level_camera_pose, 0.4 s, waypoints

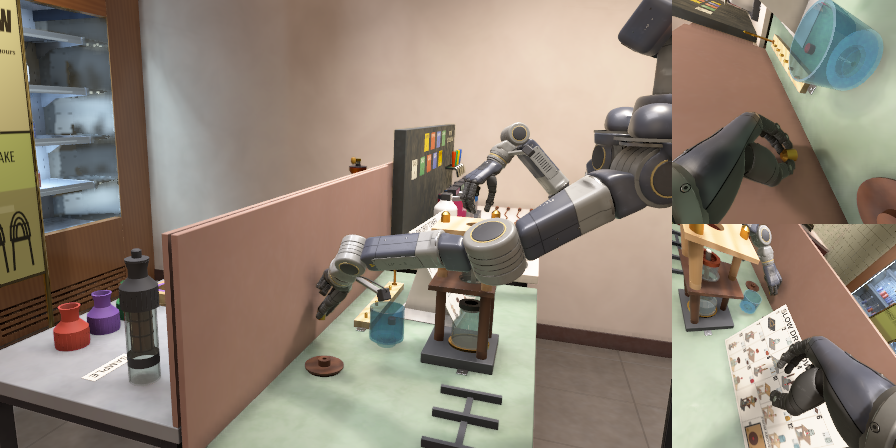R 419 266 1501, 0 100 0, -94 0 -33, 35, tips 15 22 125, 24 72 125, 6 71 126, -10 40 65, -21 40 59. L -26 471 1195, -54 83 17, -29 0 -96, 14, tips 15 -33 124, 23 -62 125, 6 -62 125, -10 -43 56, -22 -41 51. Base. Camera 559, 0 21 98, 100 -1 0
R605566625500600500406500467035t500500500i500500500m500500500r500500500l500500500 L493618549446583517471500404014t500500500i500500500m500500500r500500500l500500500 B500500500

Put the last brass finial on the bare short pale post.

R605566625500600500406499467035t500499500 L505598545446583516471500404000t501491497i499505498m500504498l501501501
